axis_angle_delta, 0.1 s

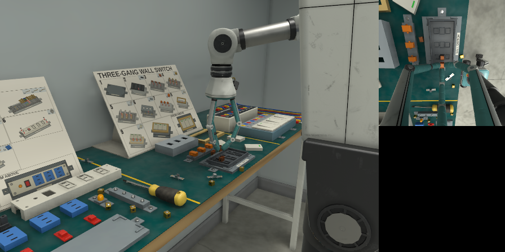R 392 -364 66, -1 0 -100, -86 50 1, 7, tips 0 -10 199, 10 6 199, -6 4 199. Base. Camera -28 354 359, 57 -77 -27, -80 -59 1

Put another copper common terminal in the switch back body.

position: -0.1 -4.6 -1.1; rotation: -0.98 -0.18 0.07 0.3; gripper: 0.0; thumb: 0.0 0.7 -0.2; index: -1.1 -0.8 -0.5; middle: 0.9 -0.5 -0.4
base: 0.0 0.0 0.0
